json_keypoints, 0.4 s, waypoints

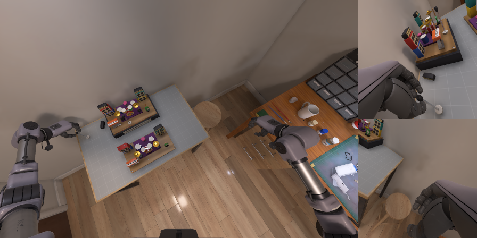R 420 -392 1030, 0 0 -100, 93 37 0, 30, tips 15 24 124, 22 69 125, 5 69 125, -11 40 66, -27 38 59. L 433 617 920, 0 0 -100, -86 51 0, 16, tips 15 -31 124, 22 -63 125, 5 -61 125, -11 -40 66, -27 -37 59. Base. Head 0 69. Camera 216 0 1707, 36 0 -93, 0 -100 0
{"right": {"points": [420.4, -392.1, 1150.2, 396.9, -400.9, 1030.2, 443.1, -382.4, 1030.1], "thumb": [14.7, 24.2, 124.1], "index": [22.5, 69.1, 124.9], "middle": [5.0, 69.0, 125.5], "ring": [-11.3, 39.9, 65.9], "little": [-27.1, 37.6, 59.2]}, "left": {"points": [432.3, 617.3, 1039.6, 416.9, 626.7, 919.5, 448.2, 608.1, 919.6], "thumb": [15.1, -30.7, 124.1], "index": [21.9, -62.8, 125.1], "middle": [5.0, -61.3, 125.3], "ring": [-11.3, -40.2, 66.5], "little": [-26.9, -37.0, 59.3]}, "base": [0.0, 0.0, 0.000], "head": [0.002, 1.200]}

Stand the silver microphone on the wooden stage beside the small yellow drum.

{"right": {"points": [420.5, -392.1, 1150.2, 397.0, -400.9, 1030.2, 443.0, -382.5, 1030.1], "thumb": [14.5, 24.1, 124.1], "index": [22.4, 69.0, 124.9], "middle": [5.0, 68.4, 125.5], "ring": [-11.3, 39.9, 66.0], "little": [-27.3, 37.3, 58.8]}, "left": {"points": [432.4, 616.9, 1038.9, 422.3, 623.3, 918.9, 443.1, 611.0, 918.9], "thumb": [15.2, -36.5, 124.1], "index": [21.6, -56.2, 125.1], "middle": [5.0, -53.2, 125.4], "ring": [-11.3, -40.2, 66.6], "little": [-27.1, -36.9, 59.3]}, "base": [-0.1, 0.0, 0.000]}
